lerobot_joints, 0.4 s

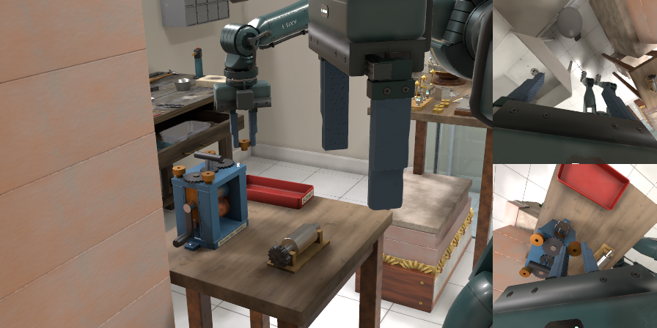R joints 107 66 -116 97 -84 79 -64, 459 -378 188, 0 0 -100, -100 -5 0, 25. L joints -27 132 34 84 126 -93 17, 455 382 414, 0 0 -100, 0 -100 0, 110. Torso joints 419. Base. Camera 577 769 561, -10 -93 -35, -99 12 -4
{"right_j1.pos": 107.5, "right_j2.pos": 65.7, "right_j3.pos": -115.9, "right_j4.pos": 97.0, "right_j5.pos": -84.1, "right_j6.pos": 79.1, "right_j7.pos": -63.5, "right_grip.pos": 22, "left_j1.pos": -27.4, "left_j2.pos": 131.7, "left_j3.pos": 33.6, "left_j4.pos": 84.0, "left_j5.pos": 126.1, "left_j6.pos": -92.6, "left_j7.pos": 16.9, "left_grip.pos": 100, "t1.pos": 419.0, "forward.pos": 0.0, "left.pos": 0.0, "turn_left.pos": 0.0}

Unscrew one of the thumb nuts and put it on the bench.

{"right_j1.pos": 108.4, "right_j2.pos": 68.8, "right_j3.pos": -119.3, "right_j4.pos": 98.1, "right_j5.pos": -85.2, "right_j6.pos": 77.0, "right_j7.pos": -16.0, "right_grip.pos": 0, "left_j1.pos": -27.4, "left_j2.pos": 131.8, "left_j3.pos": 33.7, "left_j4.pos": 84.0, "left_j5.pos": 126.1, "left_j6.pos": -92.6, "left_j7.pos": 16.9, "left_grip.pos": 100, "t1.pos": 418.7, "forward.pos": 0.0, "left.pos": 0.0, "turn_left.pos": 0.0}
